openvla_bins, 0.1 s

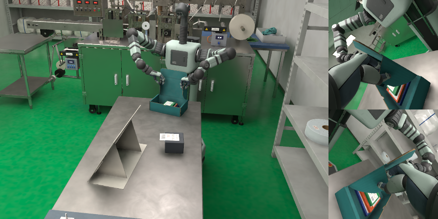R -37 -200 2301, 22 87 43, 97 -21 -7, 5, tips 12 37 102, 17 46 106, 3 64 107, -14 64 106. L 149 -160 2228, -20 78 59, 63 56 -53, 0, tips 14 -32 104, 18 -43 106, 4 -41 103, -10 -38 102. Base. Camera 1814, 3 -90 -44

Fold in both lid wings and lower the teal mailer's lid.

128 128 128 128 128 128 0 128 128 128 128 128 128 128 128 128 128 128 128 126 128 129 128 128 128 0 128 128 128 128 128 128 128 128 128 128 128 128 128 128 128
